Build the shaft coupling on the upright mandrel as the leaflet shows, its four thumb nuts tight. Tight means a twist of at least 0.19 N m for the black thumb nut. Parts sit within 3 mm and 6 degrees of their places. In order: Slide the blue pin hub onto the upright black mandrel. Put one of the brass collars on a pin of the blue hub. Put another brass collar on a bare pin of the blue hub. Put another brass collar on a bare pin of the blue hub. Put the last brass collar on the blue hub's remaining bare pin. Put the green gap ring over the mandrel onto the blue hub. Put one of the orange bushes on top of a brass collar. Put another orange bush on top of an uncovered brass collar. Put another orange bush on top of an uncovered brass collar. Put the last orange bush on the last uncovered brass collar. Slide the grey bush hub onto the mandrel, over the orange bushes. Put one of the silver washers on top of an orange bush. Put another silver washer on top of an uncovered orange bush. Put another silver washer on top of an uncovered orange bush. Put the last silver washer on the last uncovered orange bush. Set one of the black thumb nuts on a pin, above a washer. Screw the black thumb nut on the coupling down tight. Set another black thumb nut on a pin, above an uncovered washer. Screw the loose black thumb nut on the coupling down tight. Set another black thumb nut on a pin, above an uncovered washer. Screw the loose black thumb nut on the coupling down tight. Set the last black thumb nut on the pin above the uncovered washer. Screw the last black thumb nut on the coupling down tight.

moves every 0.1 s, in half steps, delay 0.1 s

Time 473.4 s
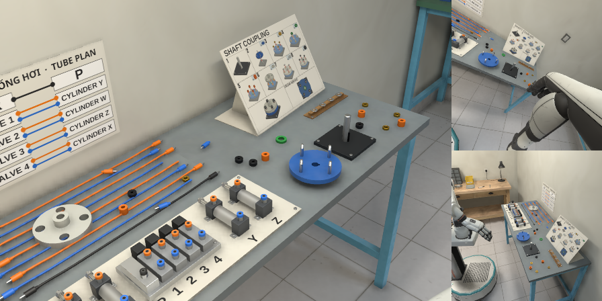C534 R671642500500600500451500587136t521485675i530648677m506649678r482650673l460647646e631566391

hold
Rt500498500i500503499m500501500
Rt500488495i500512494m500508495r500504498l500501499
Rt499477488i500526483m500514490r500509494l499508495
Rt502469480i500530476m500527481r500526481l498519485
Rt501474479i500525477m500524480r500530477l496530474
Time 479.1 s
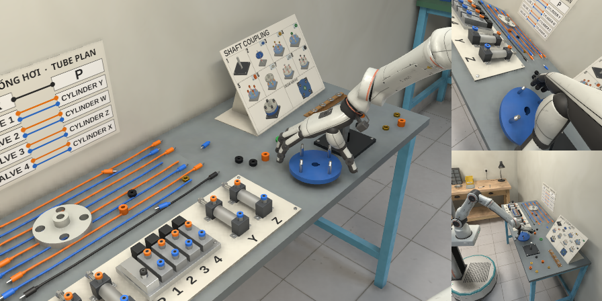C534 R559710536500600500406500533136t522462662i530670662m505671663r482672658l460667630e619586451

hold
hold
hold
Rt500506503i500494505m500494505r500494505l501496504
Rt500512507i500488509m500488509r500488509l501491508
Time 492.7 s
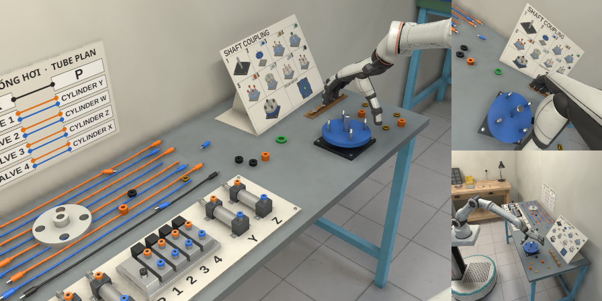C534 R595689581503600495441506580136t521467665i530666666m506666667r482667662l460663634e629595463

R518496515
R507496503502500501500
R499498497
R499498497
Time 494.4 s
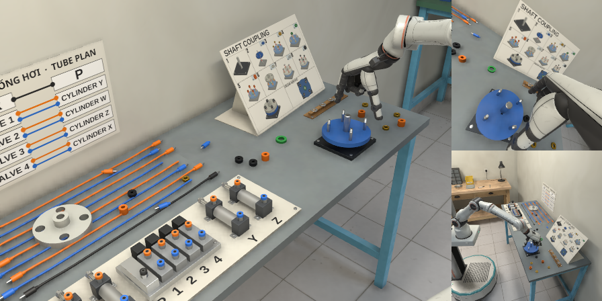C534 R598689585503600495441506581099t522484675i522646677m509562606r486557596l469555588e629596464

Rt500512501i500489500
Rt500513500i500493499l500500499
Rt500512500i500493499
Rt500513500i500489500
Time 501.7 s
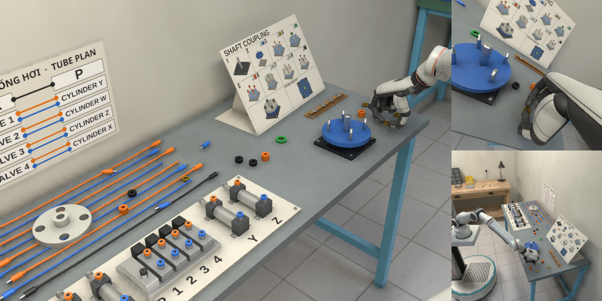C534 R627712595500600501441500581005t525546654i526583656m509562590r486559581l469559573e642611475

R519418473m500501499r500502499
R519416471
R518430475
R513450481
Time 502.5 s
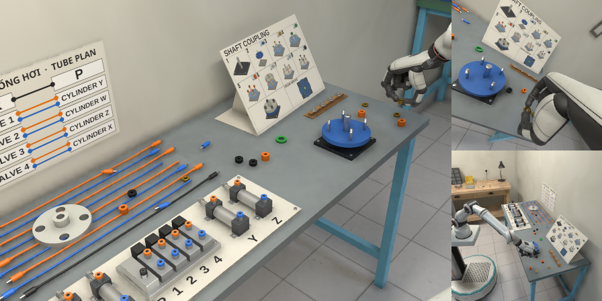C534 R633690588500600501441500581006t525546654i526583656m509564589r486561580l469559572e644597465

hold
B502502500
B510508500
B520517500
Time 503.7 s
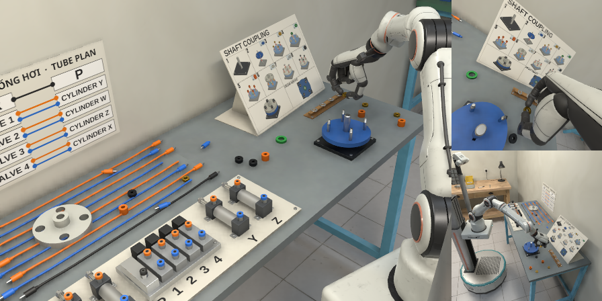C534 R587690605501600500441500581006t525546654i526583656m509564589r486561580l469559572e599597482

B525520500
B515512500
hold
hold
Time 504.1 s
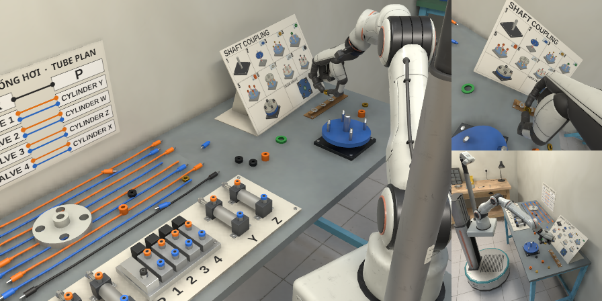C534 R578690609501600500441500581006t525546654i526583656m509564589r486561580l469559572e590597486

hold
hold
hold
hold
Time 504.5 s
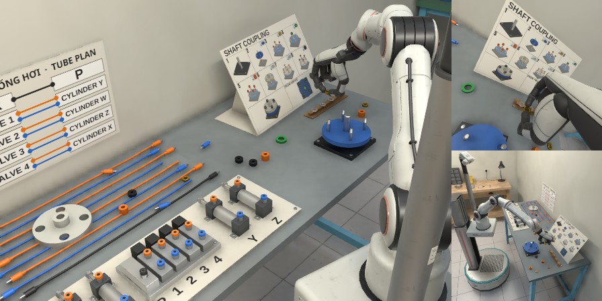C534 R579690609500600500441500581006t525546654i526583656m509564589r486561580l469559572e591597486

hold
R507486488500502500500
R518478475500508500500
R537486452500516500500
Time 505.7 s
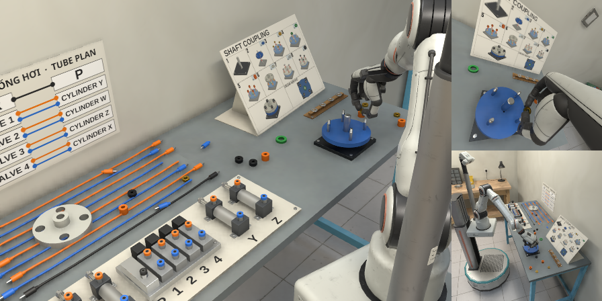C534 R602693578499600501473499596006t525546654i526583656m509564589r486561580l469559572e594577461

hold
Rt501510497i502490495
hold
hold
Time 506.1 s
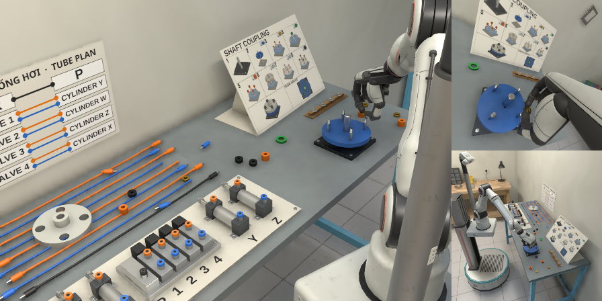C534 R603694578500600500473500596006t525546655i526583656m509564589r486561580l469559572e594577461

R499500497
R500504496
R498506493t501506497i501493496
R499506491t500504498i500496497
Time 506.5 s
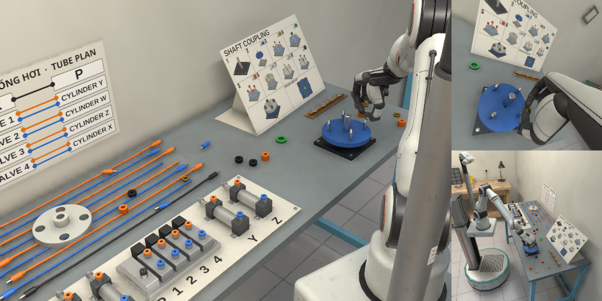C534 R603695577500600500473500596006t525546655i526583656m509564589r486561580l469559572e594577461

R500508494
R501510498
R501510498
R499508497
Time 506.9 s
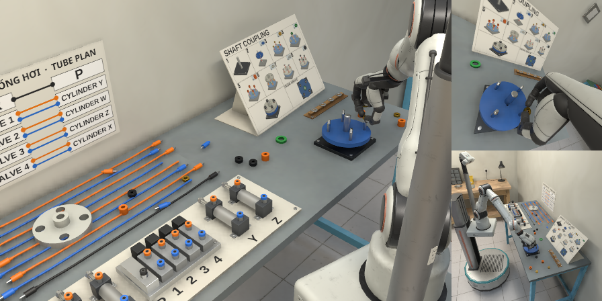C534 R603697576500600500473500596006t525546655i526583655m509564589r486561580l469559572e594578461

R501508498
R501510498
R501510498t501506498i501495498
R501510498
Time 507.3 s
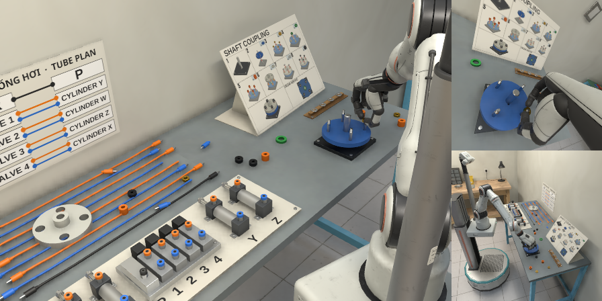C534 R603699576500600500473500596006t525546655i526583655m509564589r486561580l469559572e594578462

R501510498t500506498
R501510498t500507497i501493497
R501512498t500508497i501492497
R501510498t500509497
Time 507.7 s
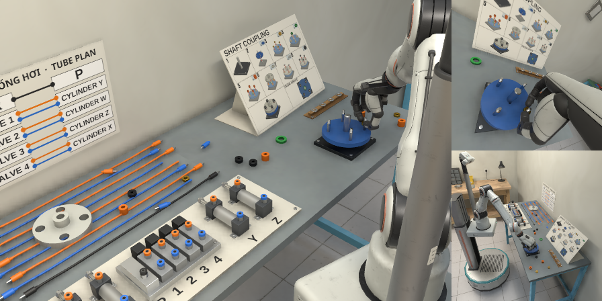C534 R603702576500600500473500596006t526547655i526583656m509564589r486561580l469559572e595579464

R501510498t500509496
R501510498t500510495i502490495
R501510498t500511495
R501508498i502489495
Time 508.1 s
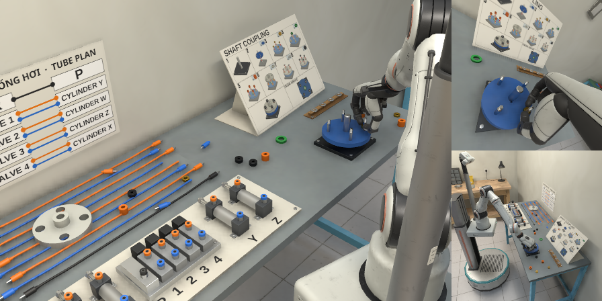C534 R603705576500600500473500596005t526547655i526583656m509564589r486561580l469559572e595580465

R501510498
R501510498
R501510498
R501510498
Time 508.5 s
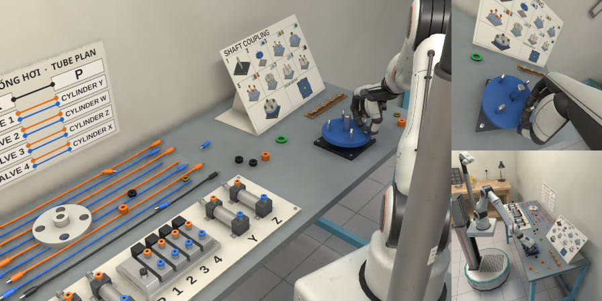C534 R603706577500600500473500596005t526547655i526583656m509564589r486561580l469559572e595581466

R501498498
hold
hold
hold
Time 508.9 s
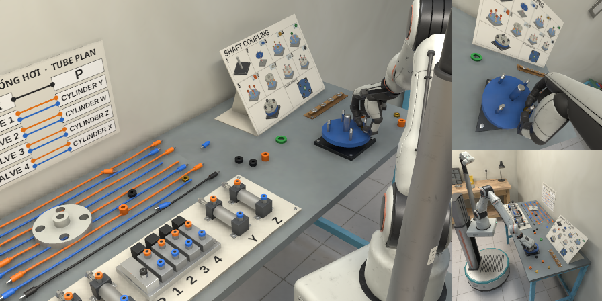C534 R603706577500600500473500596005t526547655i526583656m509564589r486561580l469559572e595580466

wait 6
R499502497
R499504497
hold
R499506497
R499510497
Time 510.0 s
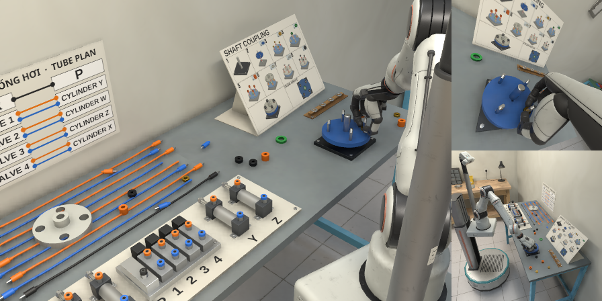C534 R603706577500600500473500596006t526547655i526583656m509564589r486561580l469559572e595580466

hold
hold
hold
Rt500506498i501494497
Rt500499500i500499500
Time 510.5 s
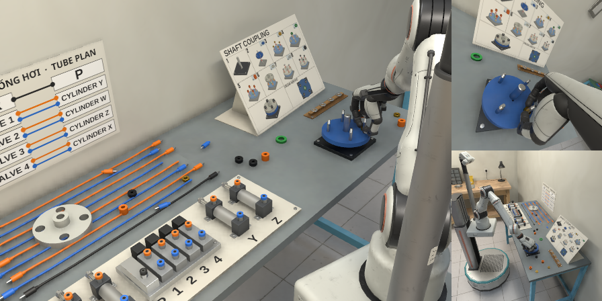C534 R603707577500600500473500596006t526546655i526583656m509564589r486561580l469559572e595581466

R500504496i500501500
Rt500498500i500502500
R501502496t500497500i500503500
R501498498t500496501i500503501
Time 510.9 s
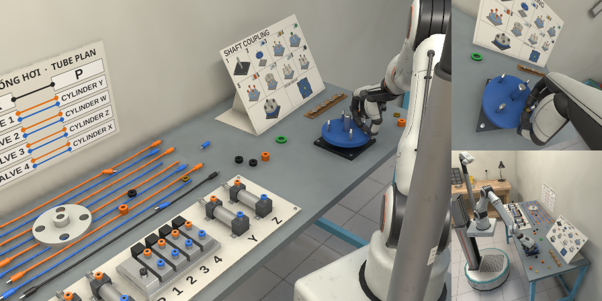C534 R603707576500600500473500596007t526546654i526584655m509564589r486561580l469559572e595581466

R499482497t499491501i498511501m500499506r500500504l500500503
R499464497t498491501i498512501m500499508r500499506l500498504
R501440503500508500500t498496500i498507500m500501510r500495507l501497508
R508428507500516500500t499501500m500500509r500497508l501498507
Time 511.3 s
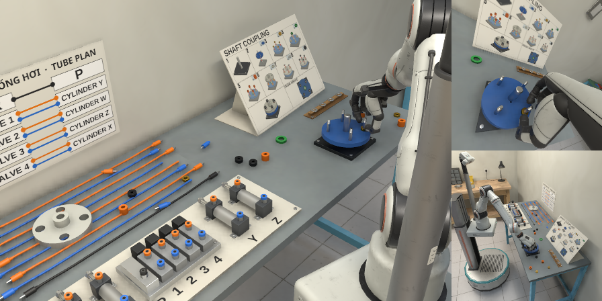C534 R603700577500600500476500597022t524536655i524596656m509563597r486559585l469557577e594578462

R522444521500524500500i500498500m500499508r500501505
R537476533500532500500r500501505
R543504539498536499500m500499503r500500503l500500502
R541516539498536499500
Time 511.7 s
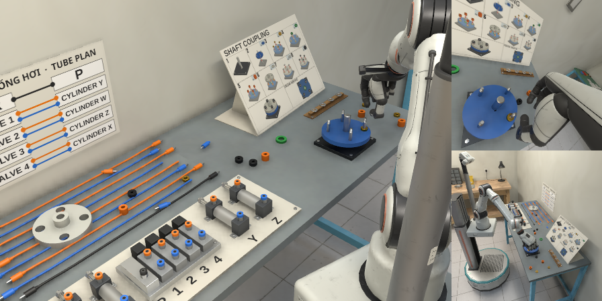C534 R609693582499600500495500600018t524539655i524594656m509562604r486558591l469556582e594578461

R538520535501536498500r500499502
R535520532501534496500l501499501
R533518531501534496500l501499501
R533518531501534498500
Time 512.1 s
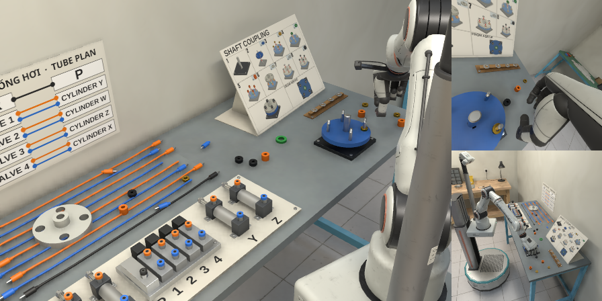C534 R618698591499600499525501597018t524539655i524594656m509561605r486557594l470555584e595583470

R535518532501536498500
R535518532501536496500
R536518535501536496500
R536520535501536498500
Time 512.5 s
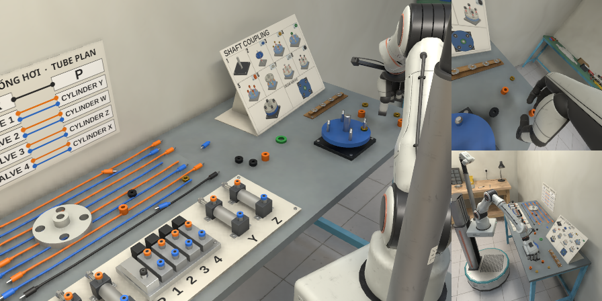C534 R625701597499600499547501588018t524539655i524594656m509561605r486557594l470555584e595588476

R541522534501538498500
R541522534501536496500
R543522539501536496500
R544524542499536497500
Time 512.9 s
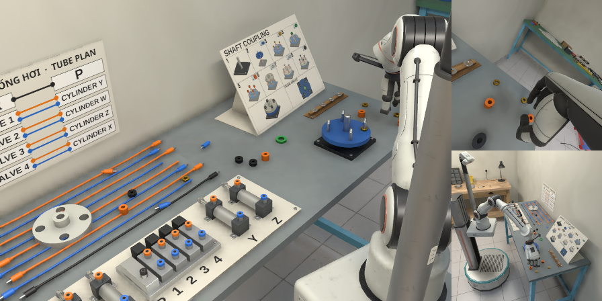C534 R634706606499600500570501572018t524539655i524594656m509561605r486557594l470555584e596597485

R540522536499528497500
R533518527501516498500
R519508513
R506502502
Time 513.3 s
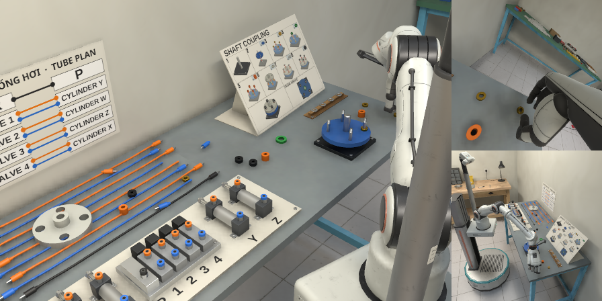C534 R642711613499600499581501558018t524539655i524594656m509561605r486557594l470555584e598611494

hold
R499500497501500498500
hold
hold
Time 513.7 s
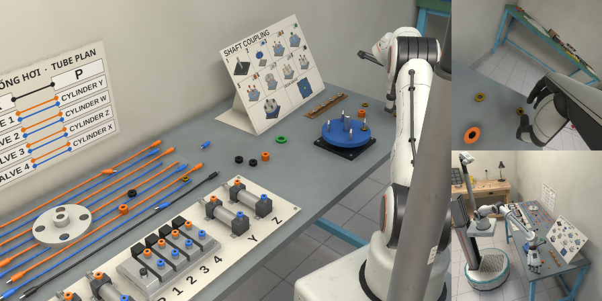C534 R643711614500600500581500558018t524539655i524594656m509561605r486557594l470555584e598612495

hold
R499508504
R498522510
R499532508
R499528504
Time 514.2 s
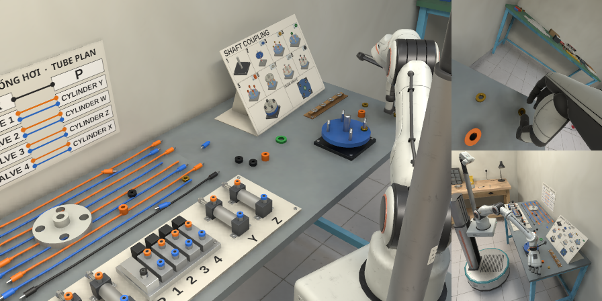C534 R643713615500600499581500558018t524539655i524594656m509561605r486557594l470555584e598614496

R499520497
R499512497
hold
R499504497
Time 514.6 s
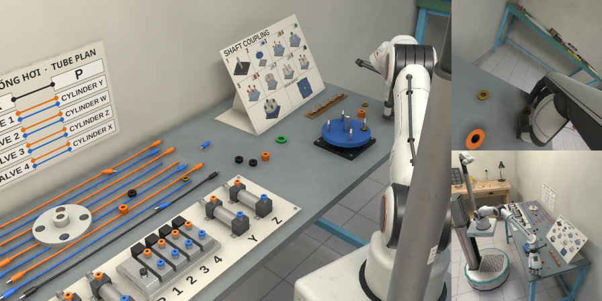C534 R643718616500600500581500558017t524539655i524593656m509561605r486557594l470555584e599617497

Ri500501501
hold
Rt500503500i500498501
R500502496500500500500t500505500i500496501
hold
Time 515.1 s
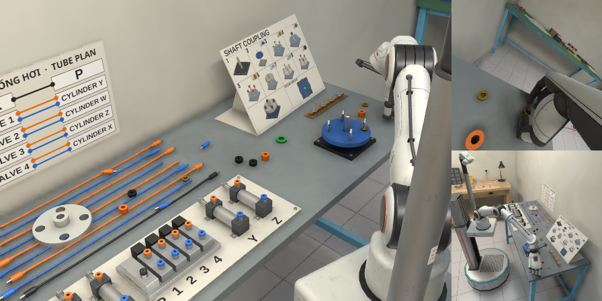C534 R643718616500600500581500558014t524541655i524592656m509561605r486557594l470555584e599617497

R498504495t500503500i500496501
Rt500502500i500496501
Rt500502500i500495501
Rt500503499i500495500
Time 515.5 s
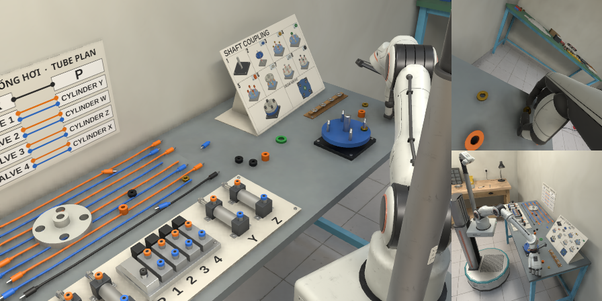C534 R643718616500600500581499558009t524544655i525588656m509561605r486557594l470555584e599617497

Rt500503499i500495500
Rt500504500i500495500
Rt500501499i500498499r500500499
Rt501504498i501496498m500500496r500501496l500501497
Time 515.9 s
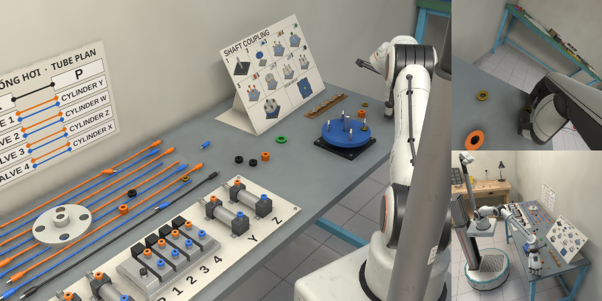C534 R643718616500600500581499558005t524547655i525584656m509561605r486557594l470555584e599617497

Rt501508496i501492496m500499495r500500496l501501496
Rt501509496r500500496
Rt501510496i502491496m500500495r500500496l501501496
Ri502490496m500500495r500500496
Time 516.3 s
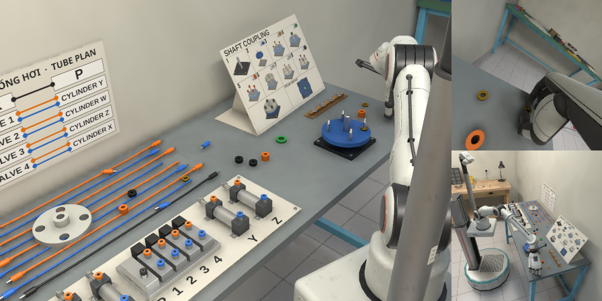C534 R643719616500600500581500558004t524547654i525584656m509561600r486557590l470556580e599617497

Rr500500496l501501497
Rm500500496r500501496l500501497
R498500495m500500496r500501496l500501497
R498492495
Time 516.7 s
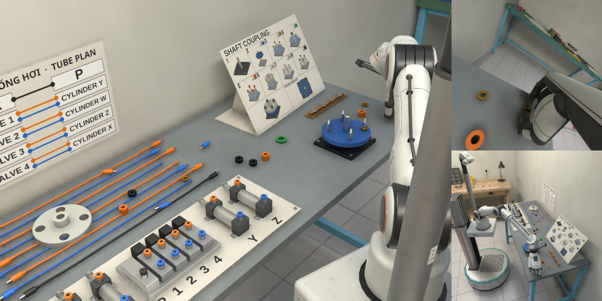C534 R643719616500600500581500558004t525547654i526583656m509561594r486557585l470558576e599617497

R498480495500502500500m500501497r499501497l500501497
R498458495
R493438491500504500500
R477424476500508500500m500502498r500502498
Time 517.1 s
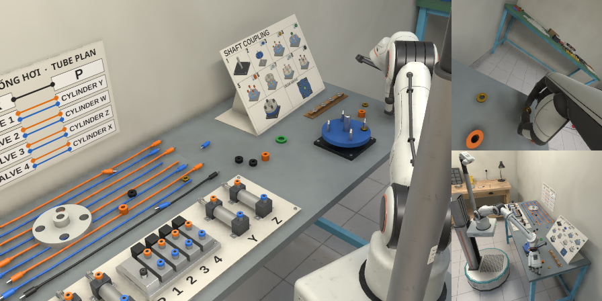C534 R642711615500600500582500557005t525547654i526583656m509562591r486558581l469559573e598613495

R458422457500510500500
R441438440498512499500
R432458430497512501500r499502499
R425470425497512501500
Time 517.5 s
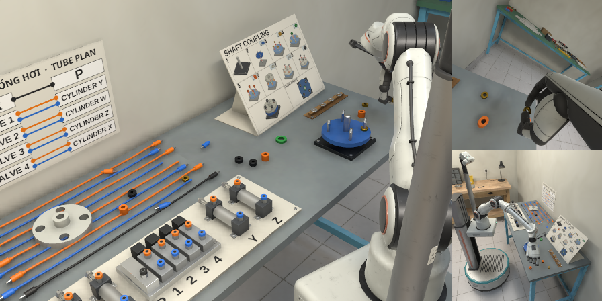C534 R630698603500600501587499549006t525547654i526583656m509564589r486560580l469559572e591597486

R426470423497514501500
R425472421497514501500
R426472423496514500500
R424472423496514500500
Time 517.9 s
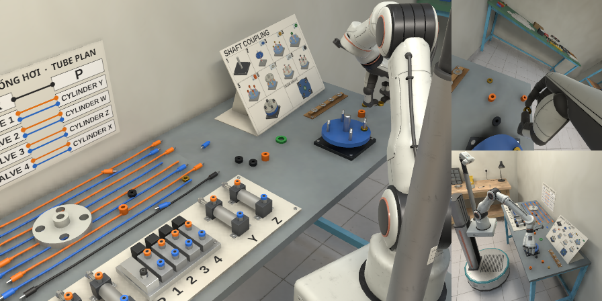C534 R616692589500600502591499541006t525547654i526583656m509564589r485561579l469559572e585588477

R426474423496514500500
R425474421497512501500
R428478424497512501500
R431500427495512502500
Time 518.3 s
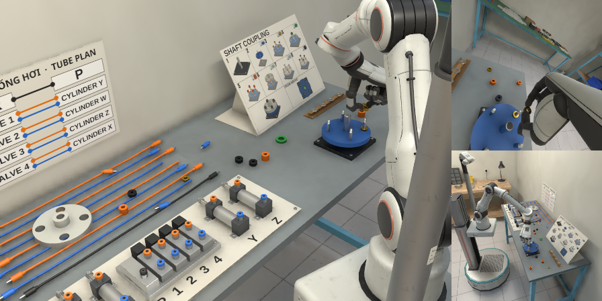C534 R600686573501600502595499532006t525547654i526583656m509564589r485561579l469559572e579579465

R440524437495510502500
R463540461
R487538484497502501500
R498524495
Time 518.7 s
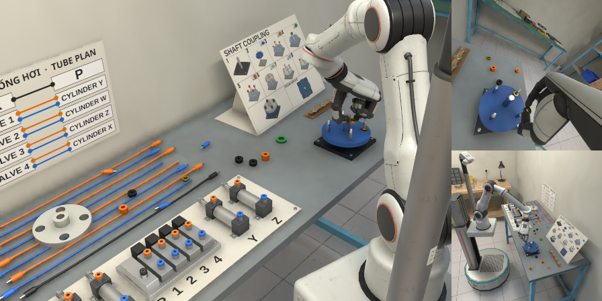C534 R589692563501600501596499526006t525547654i526583656m509564589r485561579l469559572e575576459

R499508497
hold
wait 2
R503500499
R502504501
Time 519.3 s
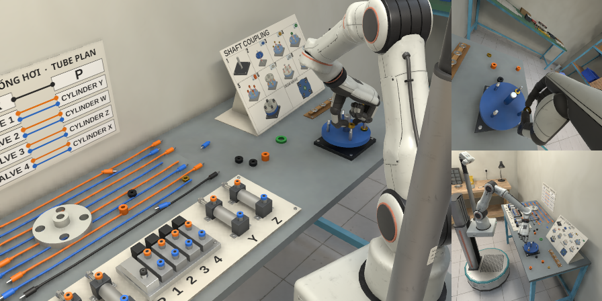C534 R589694562500600500596500526006t525547654i526583656m509564589r485561579l469559572e575577461

R502506501
R502508501
R501510498
R501510498
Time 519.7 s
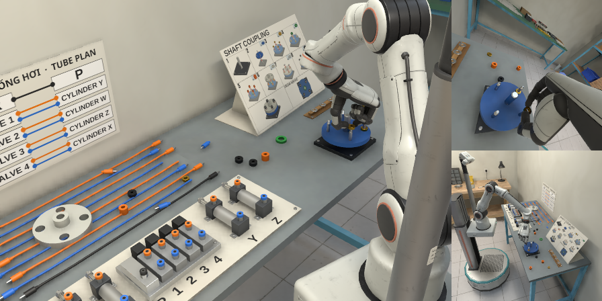C534 R589696563500600500597500526006t525547654i526583656m509564589r485561579l469559572e575578462

R501510498
R501510498
R501508498
R501508498
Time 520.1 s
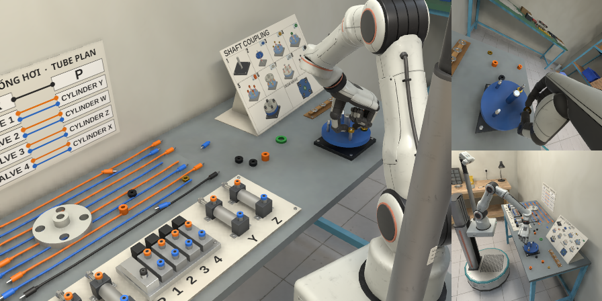C534 R589699563500600500597500526006t525547654i526583656m509564589r485561579l469559572e574579464

R501510498
R501510498
R501508498
R501508498
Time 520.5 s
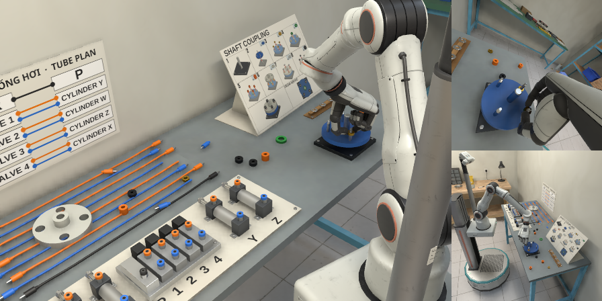C534 R589701563500600500596500526006t524547654i526583656m509564589r485561579l469559572e574579465

R501510498
R501510498
R501510498
R501508498
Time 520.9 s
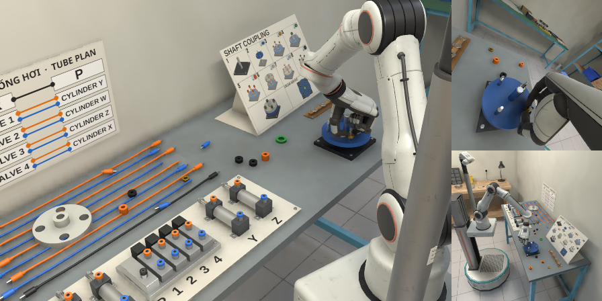C534 R589704563500600500597500526006t524547654i526583656m509564589r485561579l469559572e574580466

R501508498
R501508498
R501510498
R501508498
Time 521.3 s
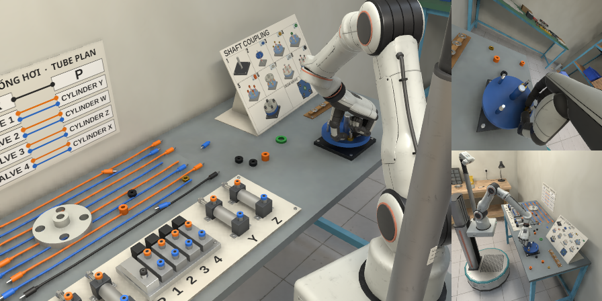C534 R589706563500600500597500526006t524547654i526583656m509564589r485561579l469559572e574581467

R499504497
R499504497
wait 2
Rt501506498i501495498
R501502498t500501500i500499500
Rt500499500i500501500
R501500498t500498500i500502500
Rt500497500i500503500
